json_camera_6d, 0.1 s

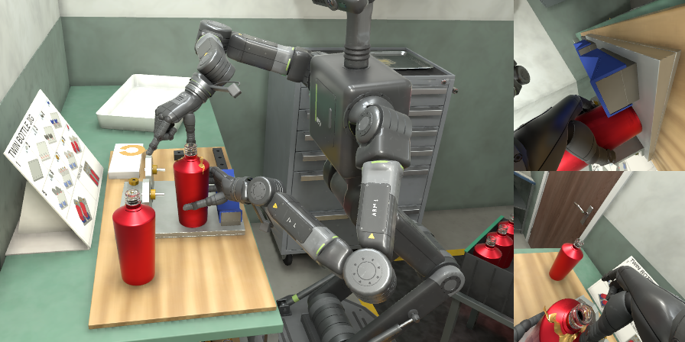R -203 -52 1221, -20 92 33, -72 9 -68, 72, tips 15 -12 123, 15 106 124, 6 44 74, -10 40 66, -21 39 60. L -169 67 1293, -96 26 5, 7 44 -90, 69, tips 16 -4 125, 21 -90 128, 5 -86 126, -13 -90 121, -28 -103 103. Base. Camera 762, 5 -89 -46
{"right": {"position": [-0.203, -0.052, 1.221], "rotation": [0.659, 0.377, -0.651, -0.725, 0.086, -0.684], "gripper": 0.072, "thumb": [0.015, -0.012, 0.123], "index": [0.015, 0.106, 0.124], "middle": [0.006, 0.044, 0.074], "ring": [-0.010, 0.040, 0.066], "little": [-0.021, 0.039, 0.060]}, "left": {"position": [-0.169, 0.067, 1.293], "rotation": [0.256, 0.860, 0.442, 0.073, 0.439, -0.896], "gripper": 0.069, "thumb": [0.016, -0.004, 0.125], "index": [0.021, -0.090, 0.128], "middle": [0.005, -0.086, 0.126], "ring": [-0.013, -0.090, 0.121], "little": [-0.028, -0.103, 0.103]}, "base": [0.000, 0.000, 0.000]}

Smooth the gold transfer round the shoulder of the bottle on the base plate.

{"right": {"position": [-0.201, -0.047, 1.222], "rotation": [0.658, 0.377, -0.652, -0.725, 0.085, -0.683], "gripper": 0.072, "thumb": [0.015, -0.012, 0.123], "index": [0.015, 0.106, 0.124], "middle": [0.006, 0.044, 0.075], "ring": [-0.010, 0.041, 0.066], "little": [-0.021, 0.039, 0.060]}, "left": {"position": [-0.168, 0.067, 1.293], "rotation": [0.258, 0.859, 0.442, 0.073, 0.439, -0.896], "gripper": 0.055, "thumb": [0.014, -0.054, 0.116], "index": [0.020, -0.068, 0.128], "middle": [0.005, -0.065, 0.121], "ring": [-0.013, -0.090, 0.121], "little": [-0.028, -0.101, 0.105]}, "base": [0.000, 0.000, 0.000]}
